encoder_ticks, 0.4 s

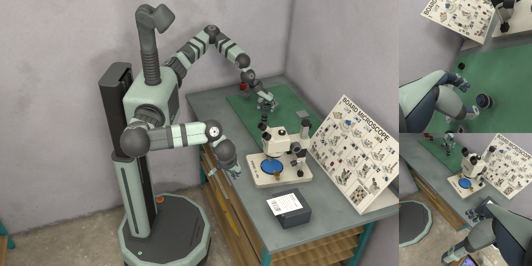R joints 162 57 27 106 63 -49 -75, 379 -306 254, -48 5 -88, 71 60 -35, 81, tips 13 -10 103, 18 89 104, 3 90 105, -11 90 102. L joints 124 65 46 116 47 20 -47, 498 313 96, 0 1 -100, -100 1 0, 41, tips 13 -12 105, 20 -66 105, 5 -66 105, -8 -34 56. Torso joints 705. Base. Camera 527 -1217 1209, -18 75 -64, 98 20 -4
3892,2691,2357,3258,2769,1490,1199,81,13,-10,103,18,89,104,3,90,105,-11,90,102,3454,2791,2574,3369,2579,2277,1512,41,13,-12,105,20,-66,105,5,-66,105,-8,-34,56,705,0,0,2048

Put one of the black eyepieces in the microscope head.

3892,2691,2357,3258,2769,1490,1200,81,13,-10,103,18,89,104,3,89,105,-11,90,102,3420,2786,2560,3364,2537,2301,1498,41,13,-12,105,20,-66,105,5,-66,105,-8,-34,56,705,0,0,2048
